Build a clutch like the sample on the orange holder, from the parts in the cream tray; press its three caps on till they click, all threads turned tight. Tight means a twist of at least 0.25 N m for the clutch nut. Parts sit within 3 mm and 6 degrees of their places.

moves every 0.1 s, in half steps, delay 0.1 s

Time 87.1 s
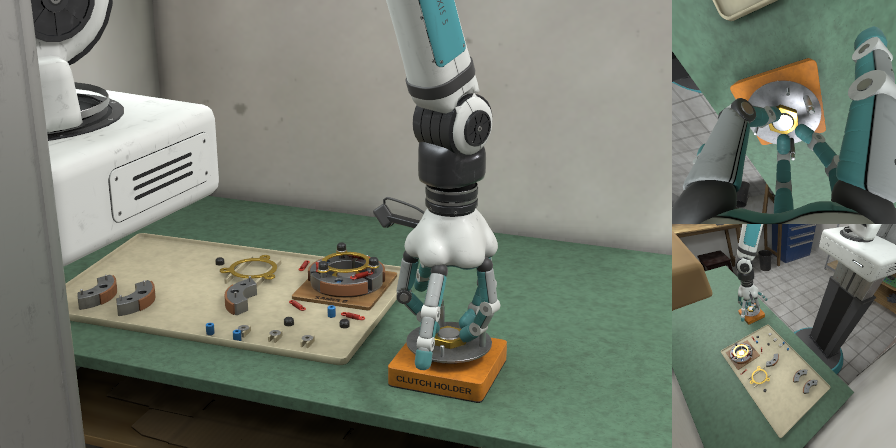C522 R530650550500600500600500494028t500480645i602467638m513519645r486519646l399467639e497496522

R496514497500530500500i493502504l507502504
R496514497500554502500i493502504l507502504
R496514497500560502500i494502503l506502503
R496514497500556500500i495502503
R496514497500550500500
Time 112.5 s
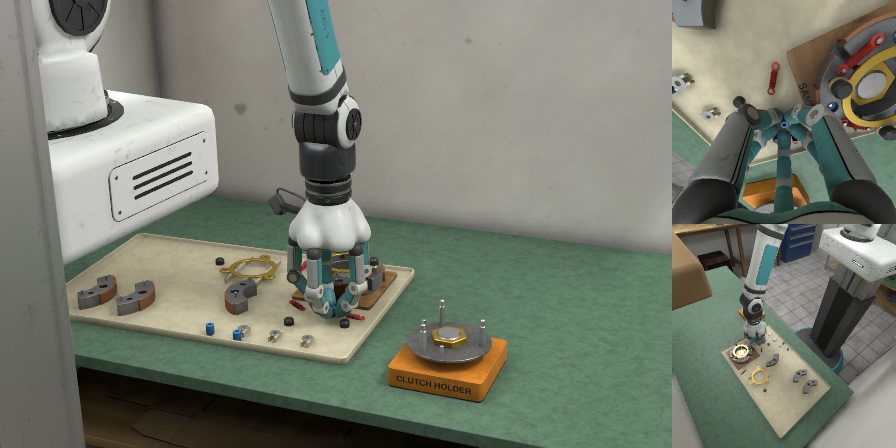C522 R494661588500600500599500487016t500484647i515495646m509513646r491513646l485495646e474507546

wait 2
Rt500505499i498501500m499498500r501498500l503501500
Rt500506499i496502500m498496500r502496500l504501500
Rl505501500
Ri496502500m498496500r503496500l504501500
Rt500503499i497501498m498497498r502497498l504501498
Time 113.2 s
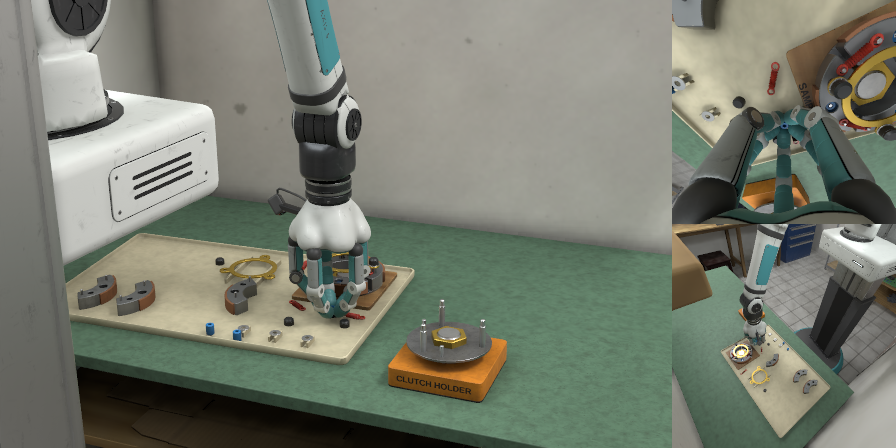C522 R494660588500600500599500487010t500488647i512496647m508511647r492511647l488496647e474507546

Rt500504497i495502496m496495496r504496496l506502496
Rr503496496
Rt500503498i497501498m498497497r502498498l503501498
hold
hold
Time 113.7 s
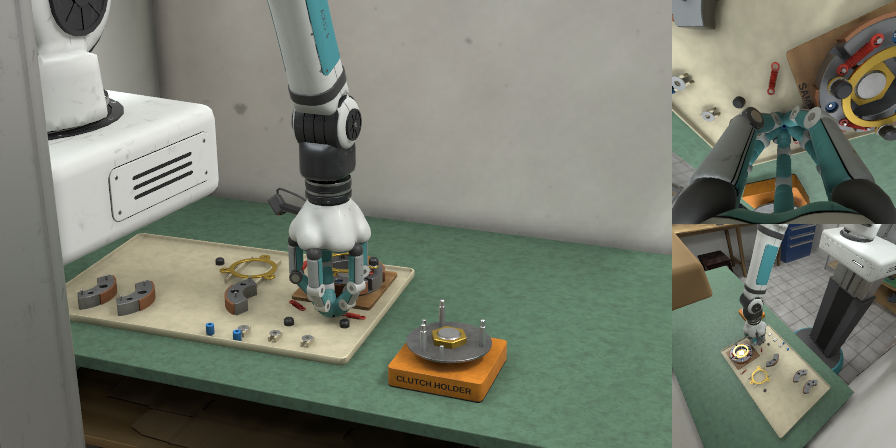C522 R494661588500600500599500487008t500489646i511496645m507510646r493510646l489497646e474507546

R500486498
R503472496500498500500
R511462486500492500500
R521458474500488500500
R536452462502482500500
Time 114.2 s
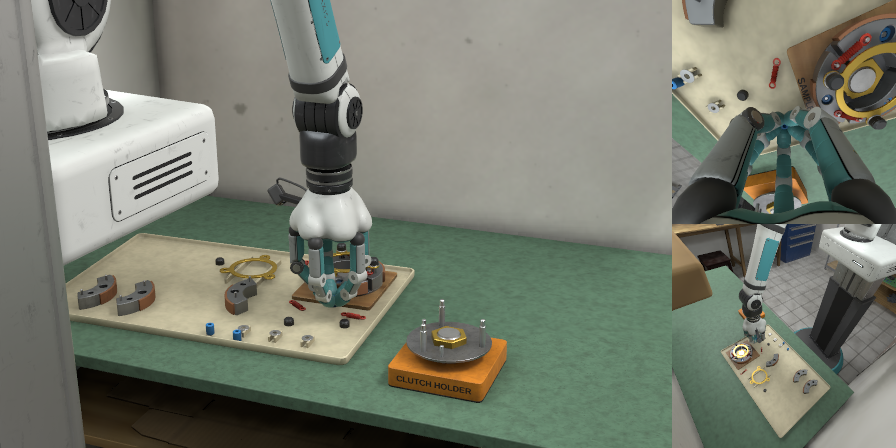C522 R495656587500600500599500490008t500489646i511496646m508510646r493510646l489497646e474503544

R547452450500476500500
R555454439500470500500
R560456434500466502500i496502498m497496498r502496498l504500498
R564460431500466500500t500504498m496495497r503496497
R564468431498466500500i495502497r503495497l505501497
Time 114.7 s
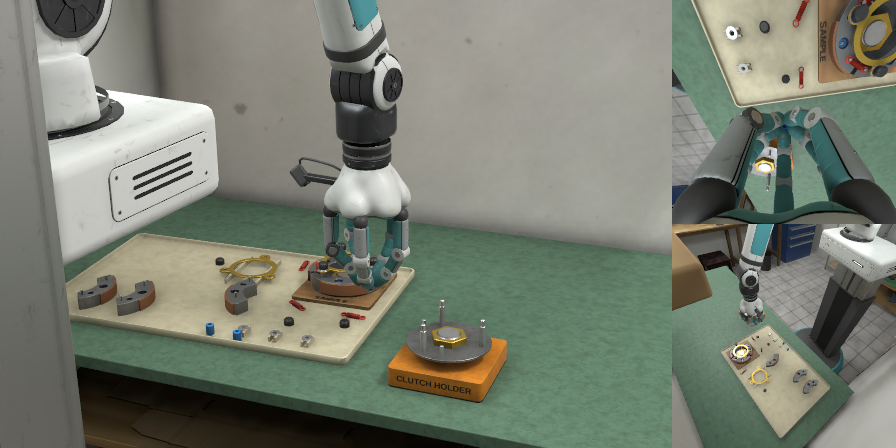C522 R508643573500600501599500515008t500489646i511496646m508510646r493510646l489497646e481491533

R558482434498466500500r504496497
R550496445500470500500
R532516463500482500500
R513530484i496501498r503497498l503501498
R503526494498498500500t500503498i497501498m497496498r502497498
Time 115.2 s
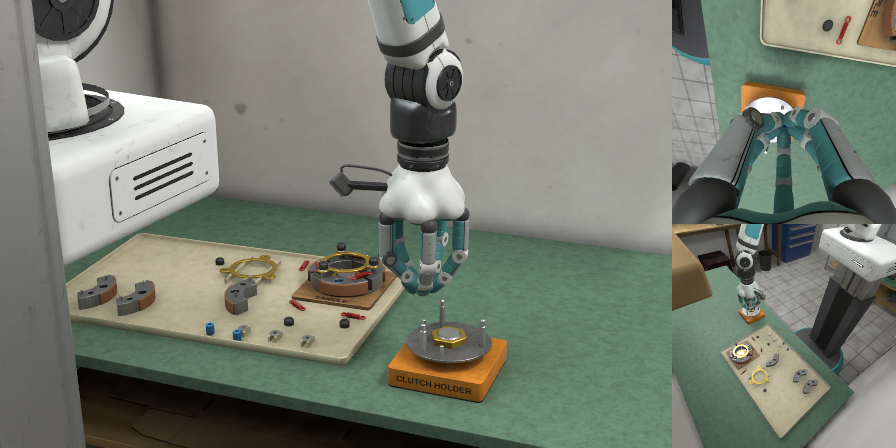C522 R523641558499600501591500541007t500489646i511496645m507510646r493510645l490496646e490488523

R500512498m498497498l502501498
Ri497501499l502501499
hold
hold
hold
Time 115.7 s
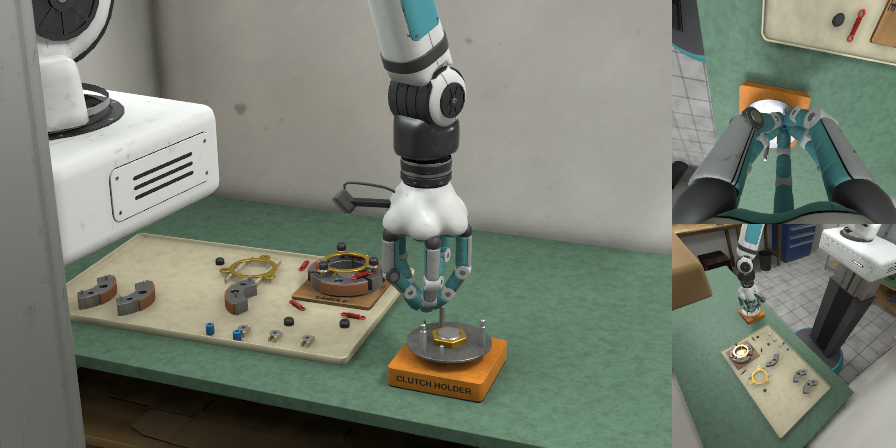C522 R523644557500600500591501542008t500489646i511496646m507510646r492510646l489497646e491491525

hold
R500498500
hold
hold
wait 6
R498508498
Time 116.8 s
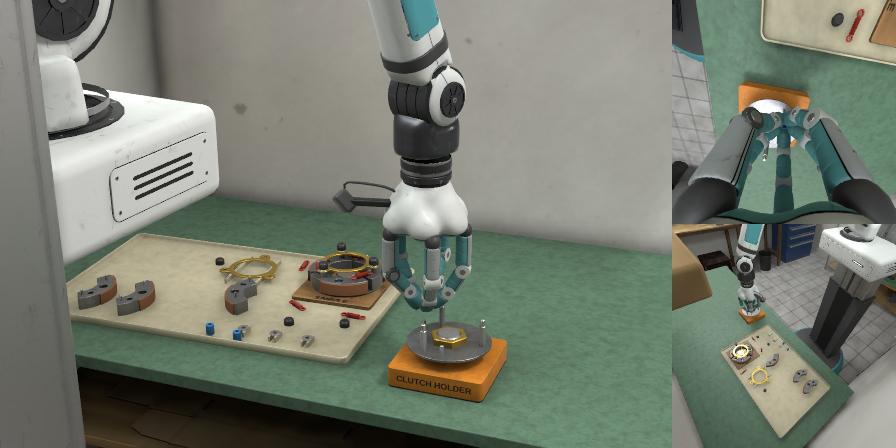C522 R523644558500600500591501542008t500489646i511496646m507510646r492510646l489497646e491491525

R498516498
R498514498
R498510498
R500508498i497502498m497497498l503500499
R500504498
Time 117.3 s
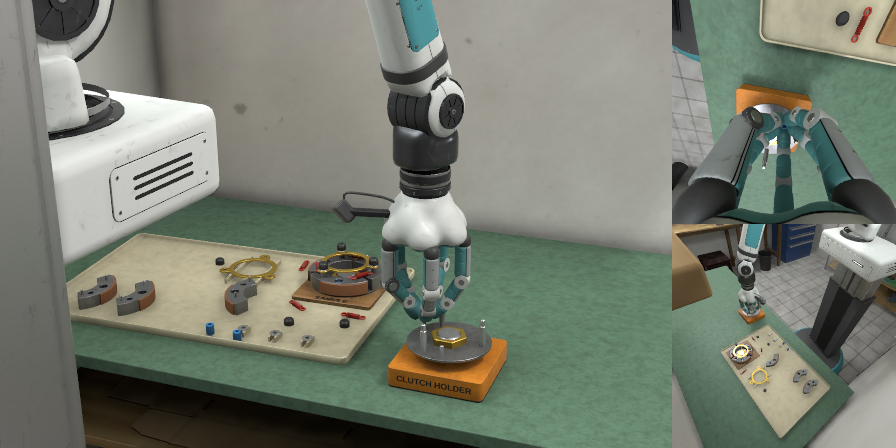C522 R523648557499600499591501542008t500489646i511496646m507510646r492510646l489497646e492493526

R500502498
hold
hold
hold
R500500500
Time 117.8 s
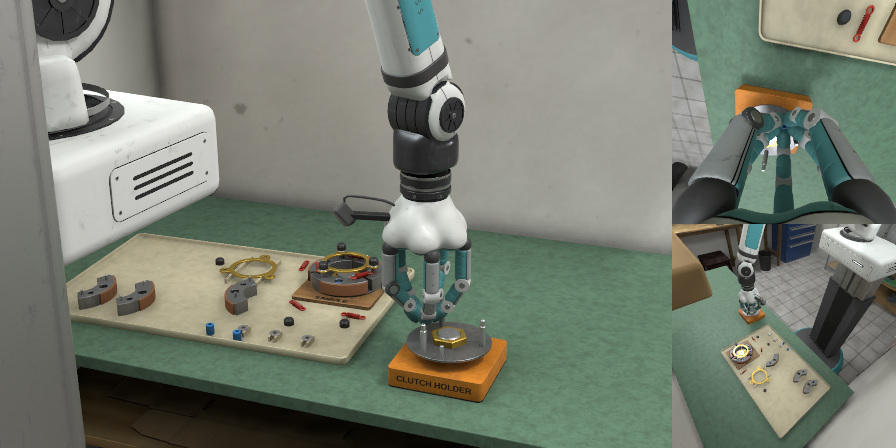C522 R523649558500600500591501542008t500489646i511497646m507510646r492510646l489496646e493494526

R500504500
R498508498
R498510498
R500506498
R500502498
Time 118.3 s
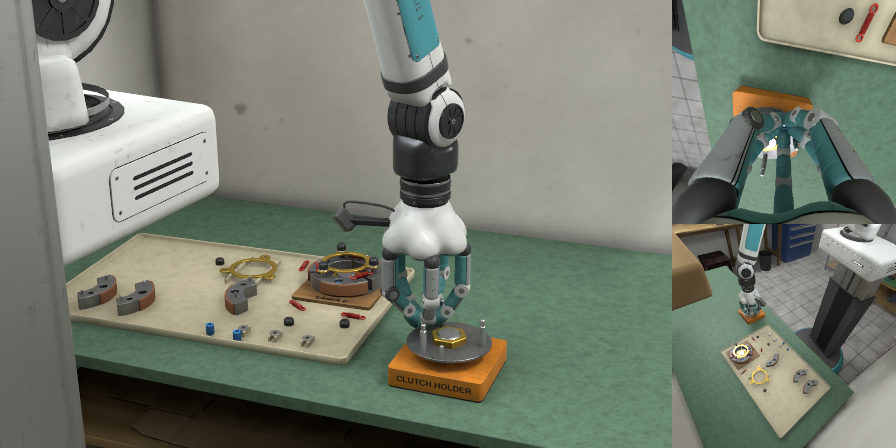C522 R523651558500600500591501542008t500489646i511497646m507510646r492510646l489496646e493496527

Ri497500498m498496498r503498498
hold
hold
Rt500502499i498501499m499498499r501499499l501501499
Rt500501500i500501500m499500500r499500500l500500501
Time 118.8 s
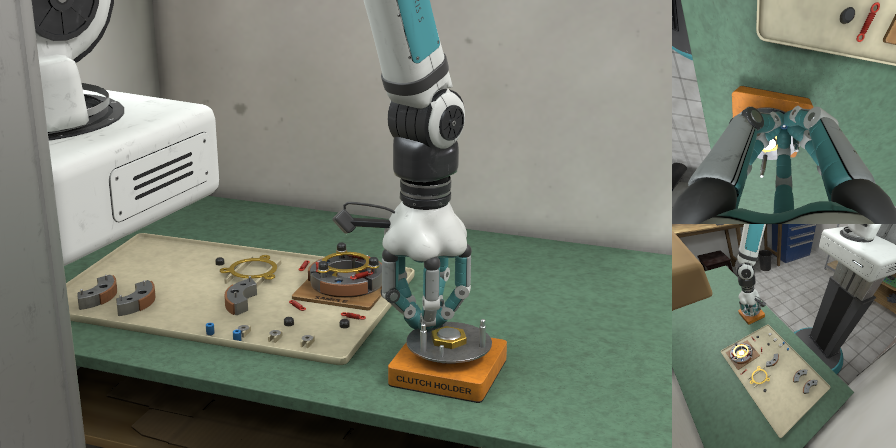C522 R523651558500600500591501542008t500489646i511496645m507510646r493510645l489496646e493496527

Rt500499500i501500500m500501500l499500500
Rr499501500
Rt500499500i501500500m501501500l499499500
Rt500499500i502500500m501502500r499501500l499499500
Rt500496500i503499500m502503500r499502500l497499500
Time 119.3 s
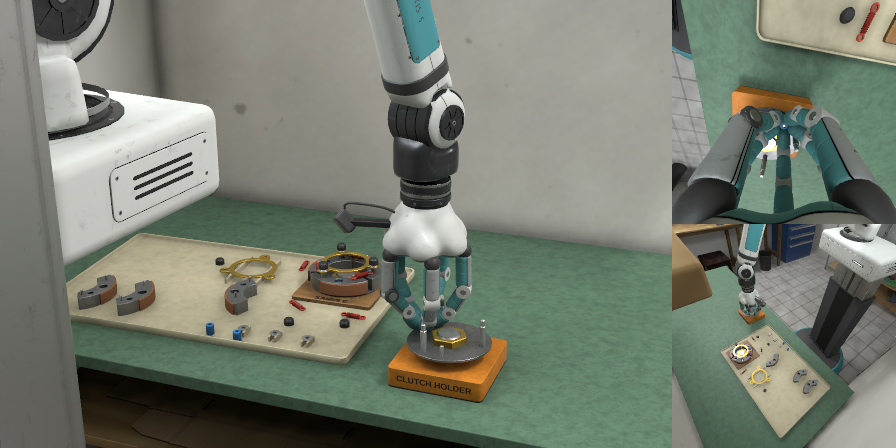C522 R523651558500600500591501542011t500487646i513496646m508511646r491511646l487496647e493496527

Ri503499500l496499500
Rt500496501i503499501r499502501
Rm501501501r499502501
Rt500499500
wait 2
R498484498t500504500i497501500m498497500r502497500l503501500
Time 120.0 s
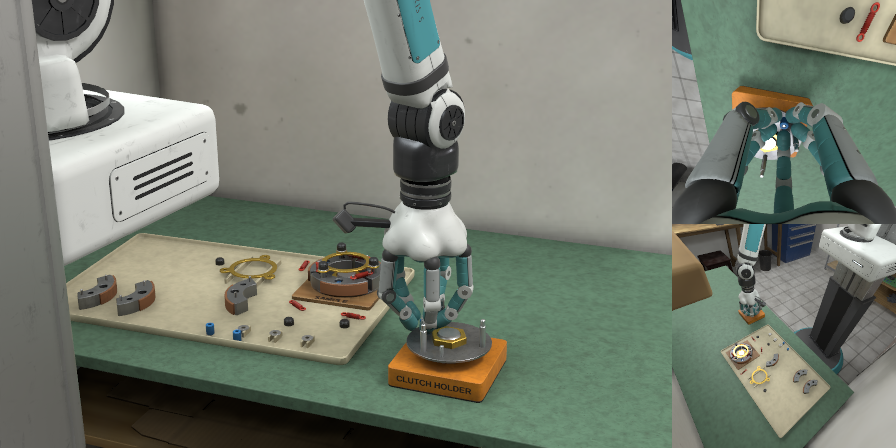C522 R523651558500600500591501542019t500483646i516495646m510514647r490514646l484495647e493496527

R498466498i496501500m497495500r503496500l505502500
R498450498t500504500i495501500r503496500
R492442500t500502499i496501498m497496498r503497498l504502498
R462452509500498500500t500508496i488504493m493490493r507490493l512504493
R429468521t500501500i499500500m499499500r501499500l501500500
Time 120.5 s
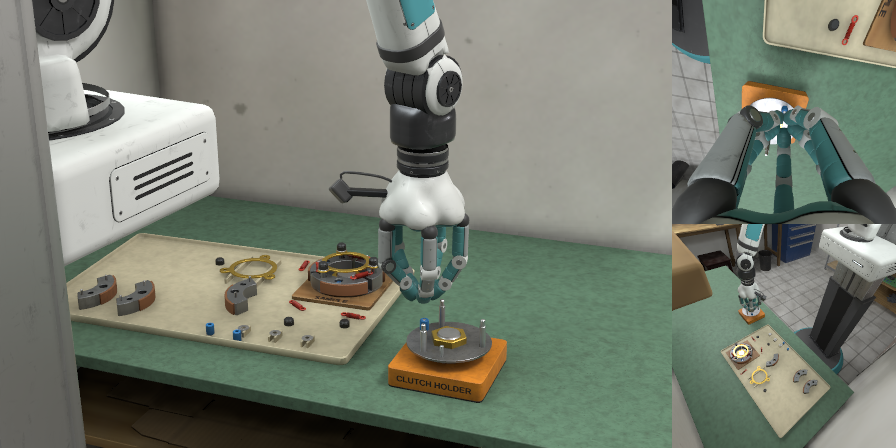C522 R522640558500600500591500542009t500487646i512496646m507510646r493510646l488496646e490488524

R407484527500498500500t500501500i497501499m498497499r502497499l503501499
R399496527500496500500
R397502527t500501500i500500501m500499500r500500501l500500501
R397506527500496500500t500502499i498501498m498497498r502498498l503501498
R399508527t500503499i496502498m497496498r503496498l504502498
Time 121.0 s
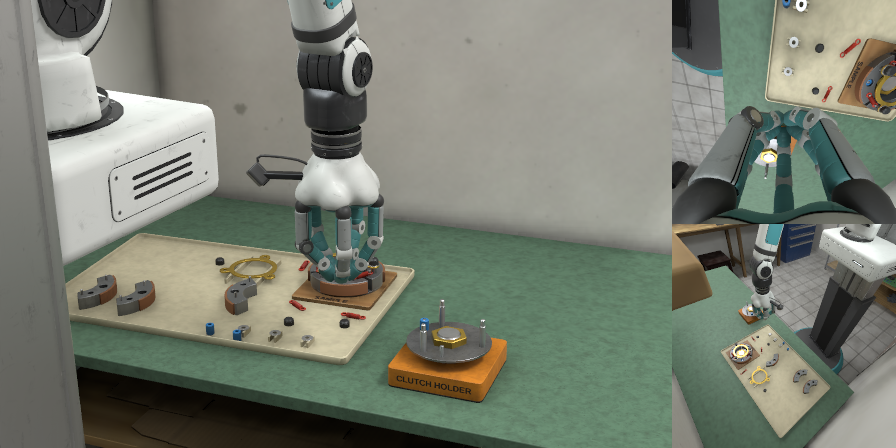C522 R495638566501600500590500544008t500487647i511496647m507509647r493510647l489496647e475482530

R399510525502496502500t500501500i500501500m500500499r501500500l500501500
R401512527m500501500
R401516525500496502500
R412516521i499500500r500499500l501500500
R425516518502498500500
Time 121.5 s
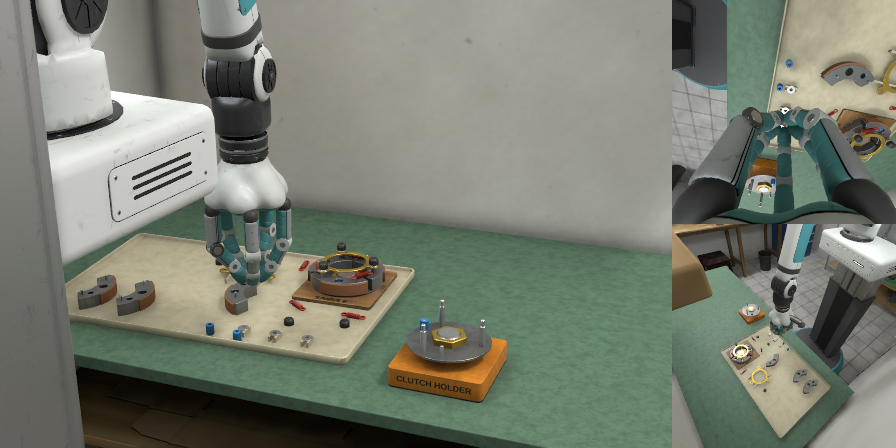C522 R467642573500600499588500547009t500488647i512496647m507510647r493510647l488497647e459483539

R442516515502498500500
R459516510
R479510504
R492504498
R498502498
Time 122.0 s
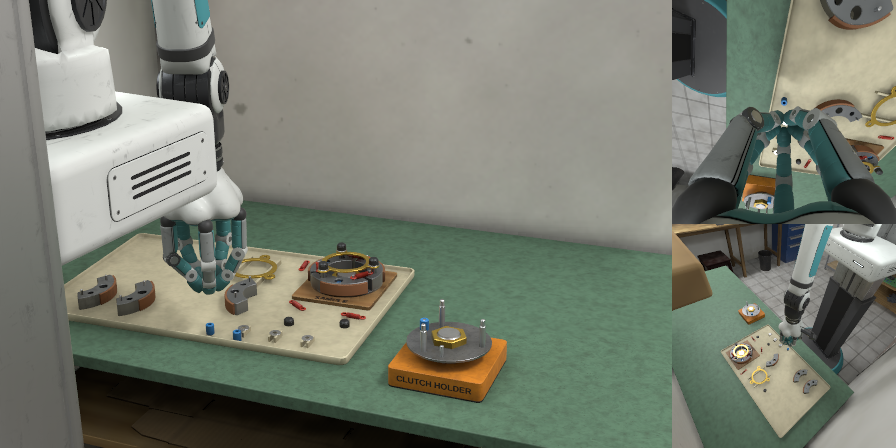C522 R455646577501600500588500548009t500488647i512496647m507510647r493510648l488496647e450487543

hold
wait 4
R501498496
hold
R503498496
hold
